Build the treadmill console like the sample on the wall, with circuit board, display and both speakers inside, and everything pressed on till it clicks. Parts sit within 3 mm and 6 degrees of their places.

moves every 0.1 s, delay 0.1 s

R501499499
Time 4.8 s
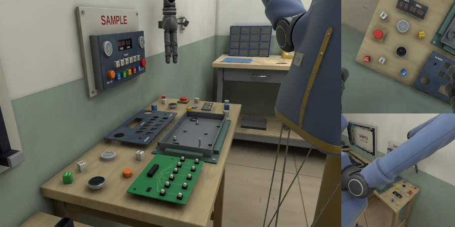C520 R497541550500600501506501400153t500408677i515590678m485590678e585418609

Rt500498499i500503499m500503499
Rt500490494i500510495m500510495
Rt500481487i500520488m500520488
Rt500475482i500524484m500524484
Rt500480485i500520486m500520486
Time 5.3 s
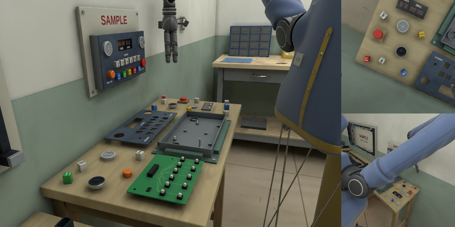C520 R497541550500600501506501400153t500391666i515607669m485607669e585418609

Rt500490491
Rt500497496
hold
hold
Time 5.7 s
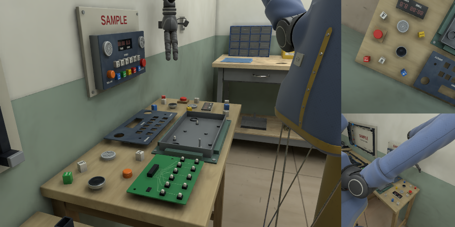C520 R497541550500600501506501400153t500381657i515618660m485618660e585418609

R501497499
R501493499e500497502
R502487499e499491502
R502482498e499485502
R501479498e499483502
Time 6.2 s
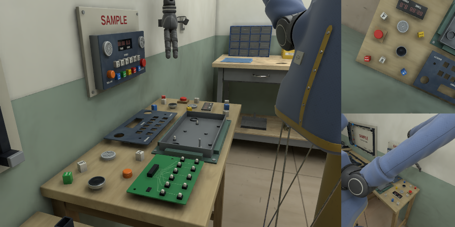C520 R498537550500600501506501400153t500381656i515618660m485618660e586413609

R501475499e501481501
R501475499e501481501
R501477499e500482502
R501479499e499483502
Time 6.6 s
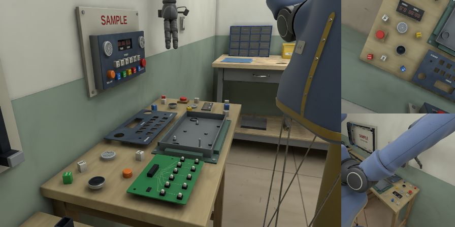C520 R498527550500600500506501400153t500381656i515618660m485618660e586404608

R501479499e499483502
R501480499e499483502
R502479499e499483502
R502478499e500482502
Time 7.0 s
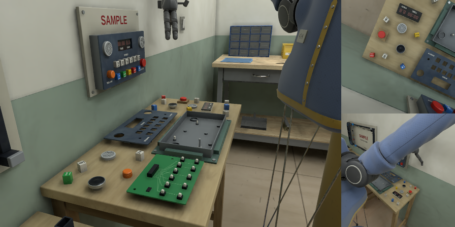C520 R497519550500600501506501400153t500381656i515618660m485618660e586398608

R501479499e499482502
R501479499e499482502
R501478498e499482502
R501478498e499482502
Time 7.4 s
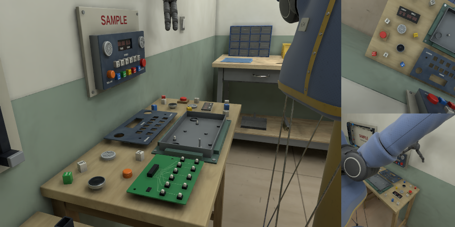C520 R497509550500600501506501400153t500381656i515618660m485618660e586386608

R502479499e499483502
R502480499e499484503
R501480499e499483502
R501480499e499483502
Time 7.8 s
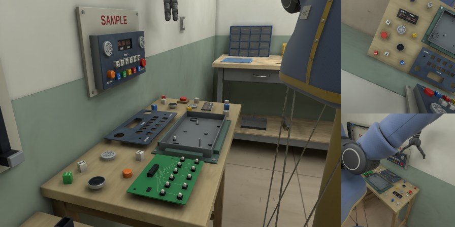C520 R498500550500600501506501400153t500381656i515618660m485618660e586377608

R501479498e499483502
R502479498e499483502
R502482499e498484503
R501487499e496487504
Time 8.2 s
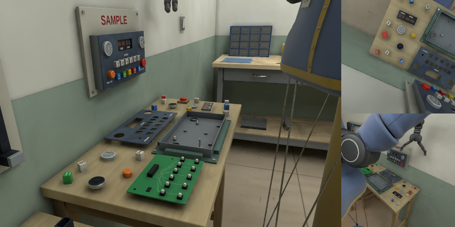C520 R497493550500600501506501400153t500381656i515618660m485618660e586371608

R501493499e497494503
hold
hold
hold
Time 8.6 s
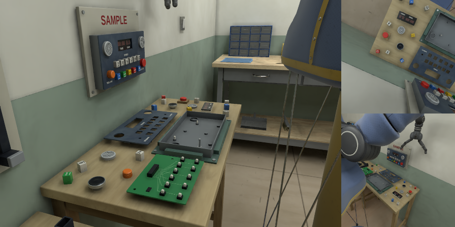C520 R497490550500600501506501400153t500381656i515618660m485618660e585367609

hold
hold
B499501502
B497505509
B495510519
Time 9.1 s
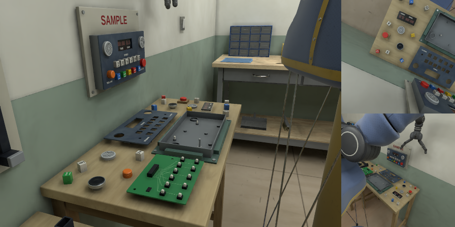C520 R497490549500600500507500400153t500381656i515618660m485618660e584367607

B492515529
B489520539
B486524547
B483528555
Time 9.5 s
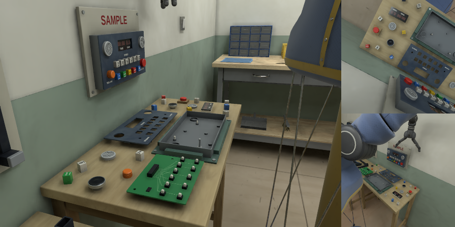C520 R493489526500600500517500401153t500381656i515618660m485618660e573366591

B481531562
B479534568
B478537572
B477538576
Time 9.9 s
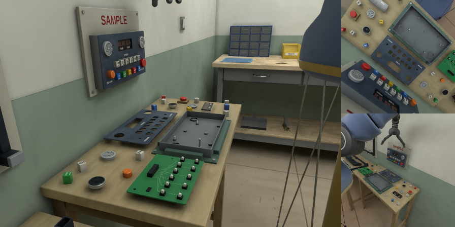C520 R493489482500600501536501407153t500381656i515618660m485618660e558367559

B476539578
B475539578
B476539577
B477538576
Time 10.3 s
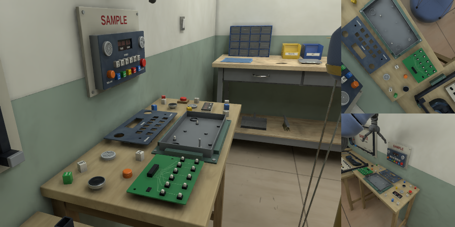C520 R504489428500600501557501418153t500381656i515618660m485618660e549367519

B478536572
B479534568
B481531561
B484528554
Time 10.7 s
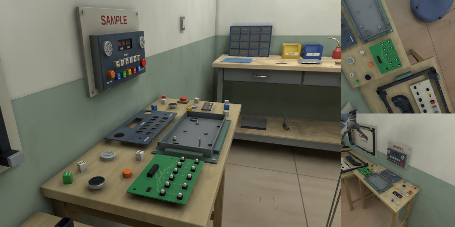C520 R525489384500600501574501432153t500381656i515618660m485618660e548367483

B486524546
B489519537
B492514528
B494510519
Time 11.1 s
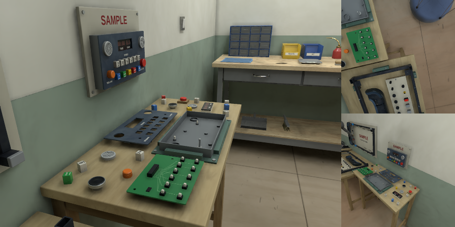C520 R543489359499600501582501443153t500381656i515618660m485618660e552367463

B497505508
hold
hold
hold
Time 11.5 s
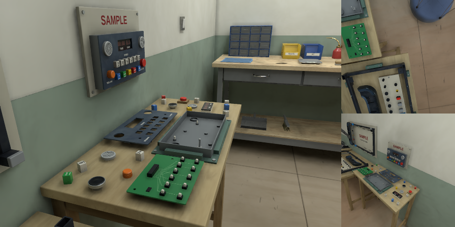C520 R546489355499600500583501445153t500381656i515618660m485618660e552367461

hold
hold
R499505505500504500500t500505505i500494503m500494503
R493514512500508500500
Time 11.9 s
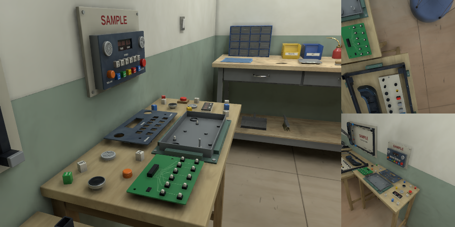C520 R546489355499600500583501445153t500381656i515618660m485618660e553367461

R485525520500513500500
R480533526500518500500t500503502i500498501m500498501
R479539531500521500500t500510507i500492505m500492505
R479541533500522501500t500504503i500497502m500497502
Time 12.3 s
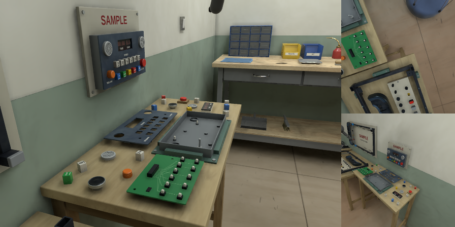C520 R538503365500600500568500426153t500387662i515612663m485612663e544379470

R480540534500523501500t500509505i500492504m500492504
R481540536500523501500t500495497i500503498m500503498
R483541536500522501500
R484542537500522501500i500505497m500505497
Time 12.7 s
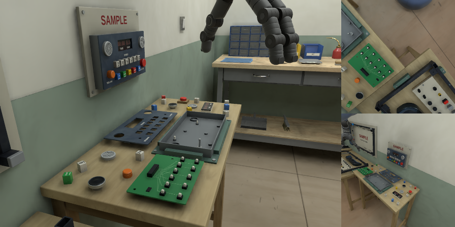C520 R528522381501600500538500407153t500392665i515608666m485608666e538397484

R484541538501523501500
R485541538501523501500
R487541538500522501500e501535531
R488540538500522501500
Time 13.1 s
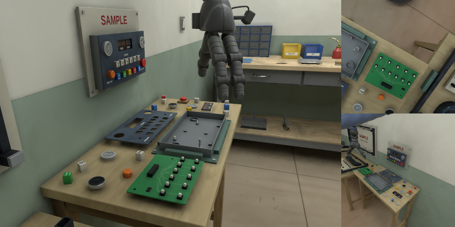C520 R521539396501600500508500400153t500387662i515611664m485611664e535412496

R490537537501521501500
R492534535501519501500
R495526526501515501500
R497517517500510501500
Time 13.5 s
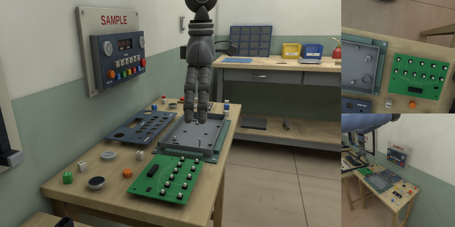C520 R516558414500600500473500404153t500387662i515611664m485611664e538419507

R499507509
hold
R501498500
hold
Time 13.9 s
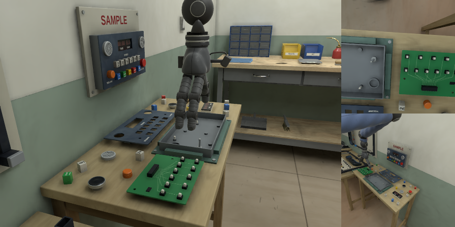C520 R515562418500600500467500406153t500387662i515611664m485611664e539419508

hold
hold
R502497499
R503496499
hold
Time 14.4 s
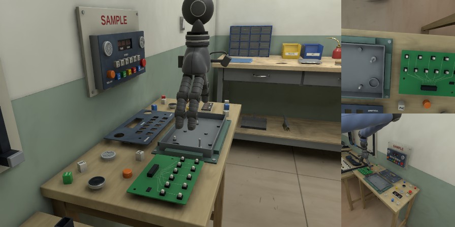C520 R515561418500600500467500406153t500387662i515611664m485611664e539419508

hold
hold
R495504493
R488510486
R483516481e482539492
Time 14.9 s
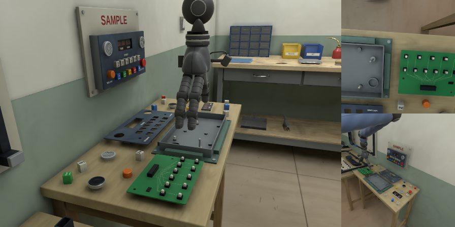C520 R513563415500600500467499405153t500387662i515611664m485611664e536425506

R479518476e480551490
R480518477e483557494
R488511486e491543500
R495504493e496525501
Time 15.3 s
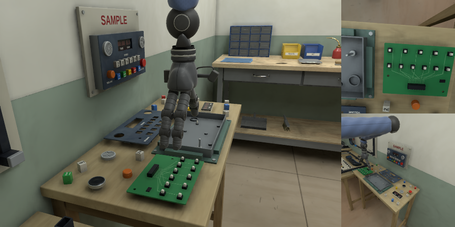C520 R504571406501600500467500406153t500387662i515611664m485611664e530446503

R498501496499500502500e499518502
R499502496e499522502
R498503495e498527500
R497503496
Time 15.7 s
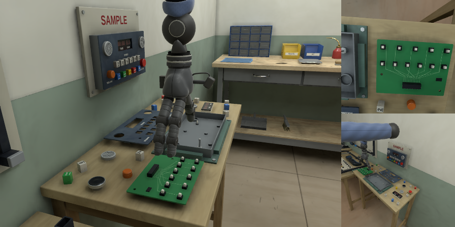C520 R503573404499600499467499405153t500387662i515611664m485611664e529454504

R497503498500501500500e499521500
R496502500e497484492
R497502499e495447482
R499501495e494437472
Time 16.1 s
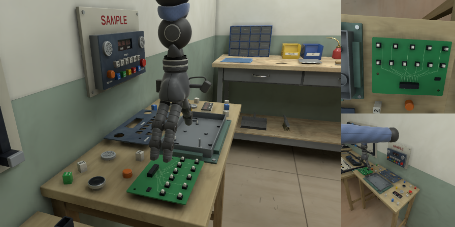C520 R500575403500600499467499406153t500387662i515611664m485611664e527447500

R500501494e495456474
R499502495e496481483
R498503497e497496491
R497502497e497499492
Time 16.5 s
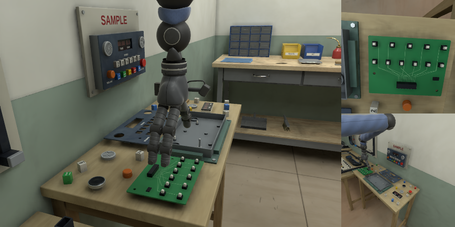C520 R499577401499600500467499406153t500387662i515611664m485611664e525434491

R497502497e497501493
R498501496e497501494
R498502496
R497508495
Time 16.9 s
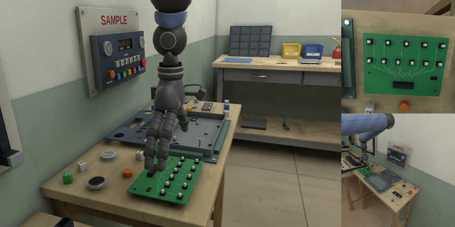C520 R497578399499600499467499406153t500387662i515611664m485611664e524433487

R495515493
R496512495
hold
hold
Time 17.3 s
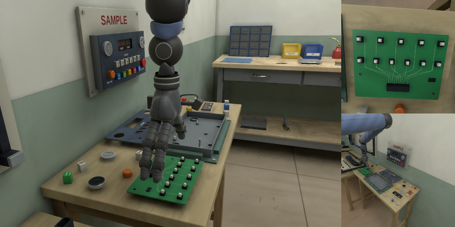C520 R495584397500600499467499406153t500387662i515611664m485611664e522433482

hold
R502498500
hold
R501503500
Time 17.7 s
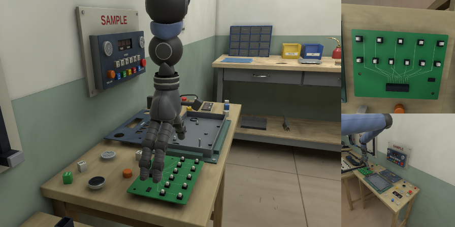C520 R495583397499600499467499406153t500387662i515611664m485611664e522434483

R501511500
R501519499
R501524500499499500500
R501524500
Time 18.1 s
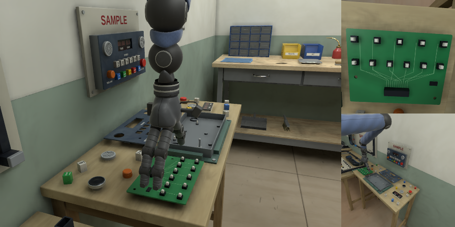C520 R495590396500600499467499406153t500387662i515611664m485611664e520436478

R501520501
R502514500
R502505500
hold
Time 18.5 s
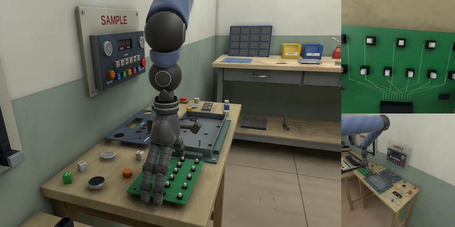C520 R495599396500600498468498405153t500387662i515611664m485611664e519438475

hold
hold
R501499500t500508506i500493505m500493505
Rt500503502i500497502m500497502
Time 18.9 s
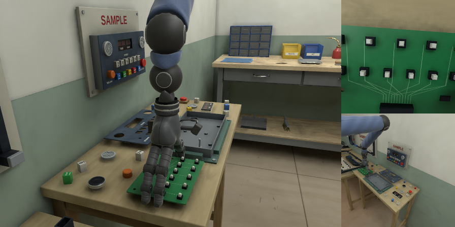C520 R495599396499600498468498405153t500387662i515611664m485611664e519438475

Rt500508505i500495503m500495503
Rt500501500i500496503m500496503
Rt500499500i500497503m500497503
Rt500502501i500499500m500499500
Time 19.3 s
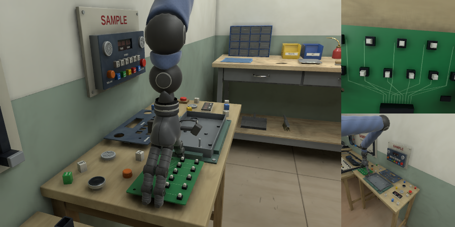C520 R495599396499600498468498405153t500392666i515606668m485606668e519438475

Rt500511506i500494502m500494502
Rt500520510i500489505m500489505
Rt500520509i500487506m500487506
hold
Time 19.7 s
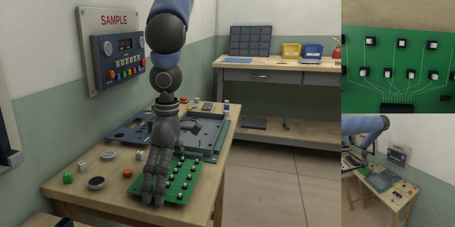C520 R495599396500600498468498405153t500395668i515606667m485606667e519438475

Ri500486507m500486507
Ri500485507m500485507
hold
R502495501
R502485501
R503477503
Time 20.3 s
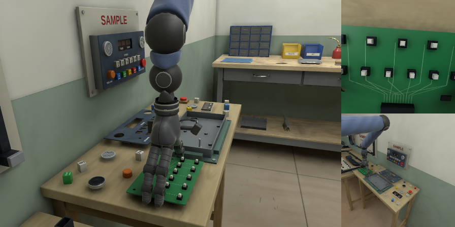C520 R495598396500600498468498405153t500396668i515606667m485606667e519438477

R505477506e507507524
R507481510e507512525
R506482511e507510521
R506482510e507507519
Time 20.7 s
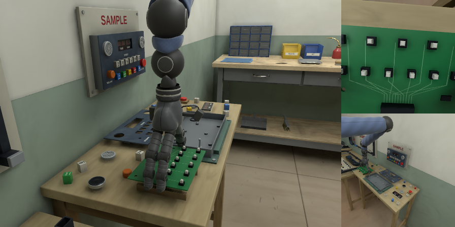C520 R497589399499600498468498405153t500396668i515606667m485606667e523441489

R507484510
R508489511e506500513
R510493513e505491507
R510495515e505484504
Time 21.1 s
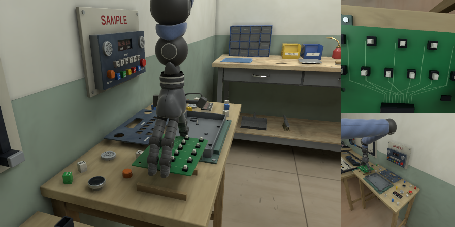C520 R499584404499600498468498405153t500396668i515606667m485606667e527441496

R510495515501500500500t500515507e504479499
R510495515e504476497
R510495516e505474497
R514496523e508465496
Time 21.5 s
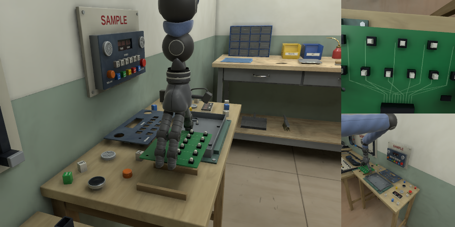C520 R503582411499600499468499405153t500396668i515606667m485606667e529429496

R519497533e513462502
R523498540e516467507
R526498545e517469508
R527498547e518469508
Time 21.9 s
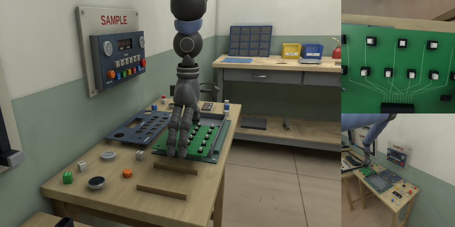C520 R512582426499600499467498405153t500396668i515606667m485606667e536412497

R527498547e517473507
R527499547e517475507
R526498546e516478506
R527499546e515481506
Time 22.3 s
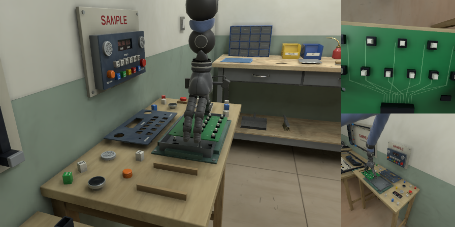C520 R523582447499600498468498405153t500396668i515606667m485606667e544399500

R526499546e513484506
R523501541e510490506
R518505529e504499504
R510505518t500515507i500484507m500484507e500504503
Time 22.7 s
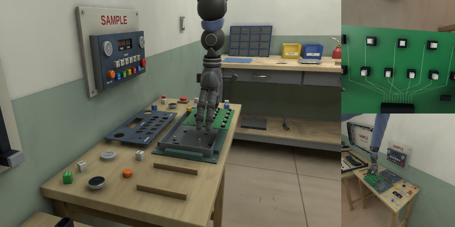C520 R534583466499600499468498405153t500396668i515606667m485606667e550394502

R504502507e498504501
R502499501
hold
hold
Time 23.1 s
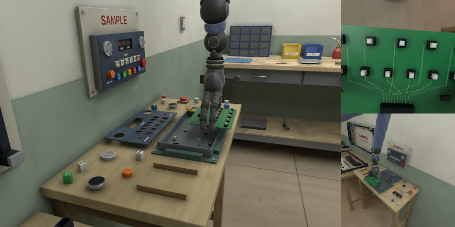C520 R535584469499600499468499405153t500395667i515605668m485605668e550394503

R490502500
R479506500
R472510499499500499500
R470512499
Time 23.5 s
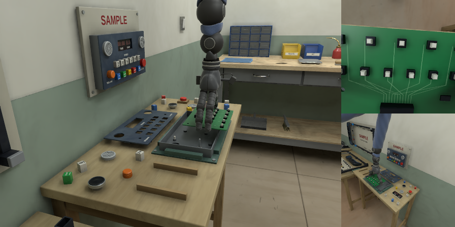C520 R530586469499600499468499405153t500395667i515605668m485605668e548396503

R478513499
R491512500
R498508500
R501505500
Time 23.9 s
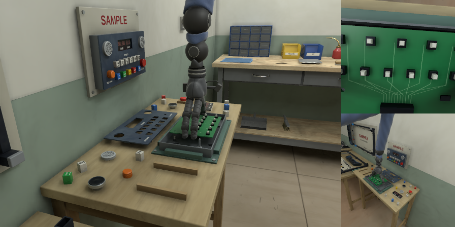C520 R520593469501600498468498405153t500395667i515605668m485605668e544404504

R502505500
R502506500
R501504500
hold
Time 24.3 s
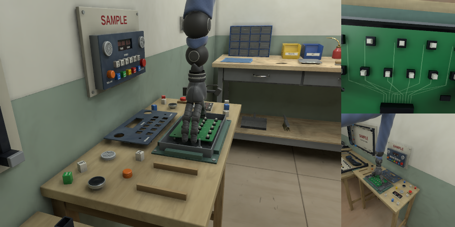C520 R520596469500600498468498405153t500395667i515605668m485605668e543407504

hold
hold
Rt500508504i500493504m500493504
R501499500t500499500i500500501m500500501
Rt500498499i500502499m500502499
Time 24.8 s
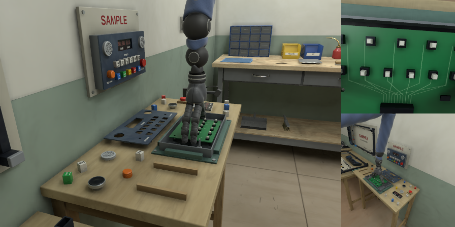C520 R520596469500600498468498405153t500394667i515605668m485605668e542408504

R501498500t500497498i500503498m500503498
R502489500t500498498
R502480501i500502498
R501476501t500498498i500502498m500502498
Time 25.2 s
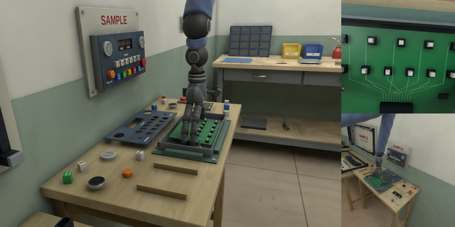C520 R520594469500600498468498405153t500391665i515608666m485608666e544404504

R502478500t500497498i500503498m500503498
R502486500t500496497i500503498m500503498
Ri500503499
R500499501i500502499m500502499
